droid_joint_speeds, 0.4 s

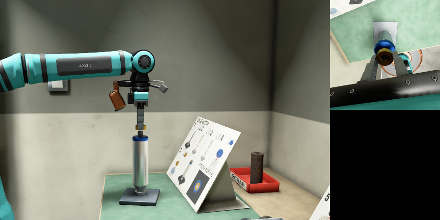R joints -14 -15 100 0 95 -165, 482 110 1093, -1 1 -100, -1 -100 -1, 35. Camera 396 -983 1268, 16 98 -11, 99 -16 1

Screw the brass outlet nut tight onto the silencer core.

[0.00, -0.01, 0.05, 0.00, -0.03, 0.00, 0.78]
